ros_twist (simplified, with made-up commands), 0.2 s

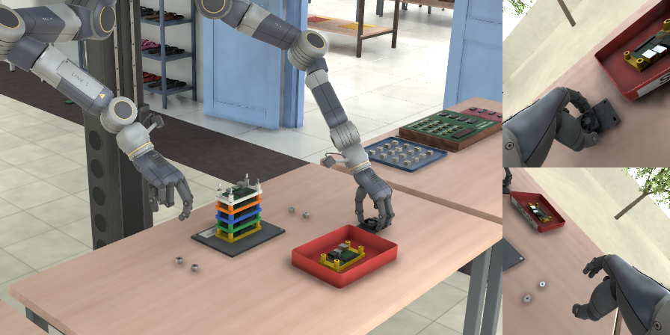R 443 -280 982, 2 1 -100, 97 23 2, 62, tips 15 8 124, 24 86 125, 6 85 125, -10 40 66, -22 39 59. L 605 278 821, 0 0 -100, -100 1 0, 47, tips 15 -16 124, 23 -78 126, 7 -78 125, -10 -40 67, -21 -39 60. Base. Camera 1613 -1261 1686, -64 68 -37, 72 69 1

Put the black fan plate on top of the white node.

right_twist: {linear: {x: 0.085, y: 0.077, z: 0.016}, angular: {x: 0.03, y: -0.32, z: 0.61}}
right_gripper: {position: 0.062}
right_thumb: {thumb_x: 0.000, thumb_y: 0.000, thumb_z: 0.000}
right_index: {index_x: 0.000, index_y: 0.000, index_z: 0.000}
right_middle: {middle_x: 0.000, middle_y: 0.000, middle_z: 0.000}
right_ring: {ring_x: 0.000, ring_y: 0.000, ring_z: 0.000}
right_little: {little_x: 0.000, little_y: 0.000, little_z: 0.000}
left_twist: {linear: {x: 0.000, y: 0.000, z: 0.000}, angular: {x: 0.00, y: 0.00, z: 0.00}}
left_gripper: {position: 0.048}
left_thumb: {thumb_x: 0.000, thumb_y: 0.000, thumb_z: 0.000}
left_index: {index_x: 0.000, index_y: 0.000, index_z: 0.000}
left_middle: {middle_x: 0.000, middle_y: 0.000, middle_z: 0.000}
left_ring: {ring_x: 0.000, ring_y: 0.000, ring_z: 0.000}
left_little: {little_x: 0.000, little_y: 0.000, little_z: 0.000}
cmd_vel: {linear: {x: 0.000, y: 0.000}, angular: {z: 0.00}}
